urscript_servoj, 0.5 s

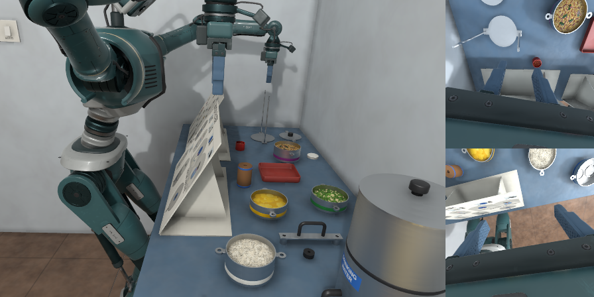R joints -1 119 28 115 -53 98 -145, 322 -339 403, 0 0 -100, 0 -100 0, 110. L joints 118 39 -122 58 -65 90 1, 572 359 305, -1 1 -100, -22 -98 0, 44. Torso joints 383. Base. Camera 300 -999 521, 6 92 -38, 100 -4 5
servoj([-0.0223, 2.0754, 0.4800, 2.0036, -0.9194, 1.7174, -2.5279]) # right
rq_move(0) # right
servoj([2.0531, 0.6792, -2.1302, 1.0202, -1.1360, 1.5778, 0.0176]) # left
rq_move(153) # left
set_torso([0.383])
set_base([0.000, 0.000, 0.0000])

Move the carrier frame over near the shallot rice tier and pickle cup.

servoj([2.0162, 0.6315, -2.1342, 0.9170, -1.1228, 1.5777, 0.1435]) # left
set_base([0.000, 0.000, -0.0002])
